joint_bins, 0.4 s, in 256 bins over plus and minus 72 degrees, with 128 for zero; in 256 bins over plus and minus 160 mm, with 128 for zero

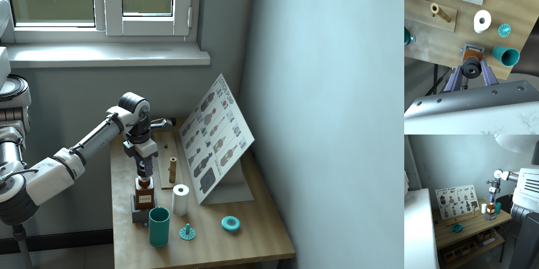R joints 79 92 -72 126 100 -95 -164, 623 -90 195, 12 8 -99, 53 -85 0, 42. Torso joints 603. Base. Camera 630 -1057 1034, 13 80 -59, 99 -10 8

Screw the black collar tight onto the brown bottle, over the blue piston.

128 126 125 129 125 129 128 83 128 128 128 128
